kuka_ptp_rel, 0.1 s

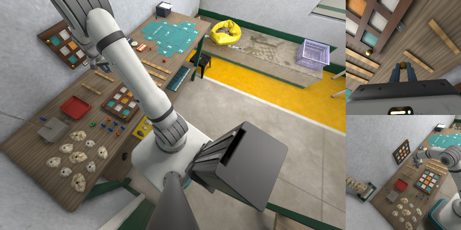R joints 5 35 96 -8 41 37, 653 -73 923, 14 -10 -99, 60 80 0, 17. Torso joints 477. Base. Camera -38 104 1486, 26 -32 -91, -77 -63 0

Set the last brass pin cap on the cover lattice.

PTP_REL {A1 -2.57, A2 -1.96, A3 3.63, A4 -1.72, A5 -1.29, A6 5.61}
GRIP(0.0)
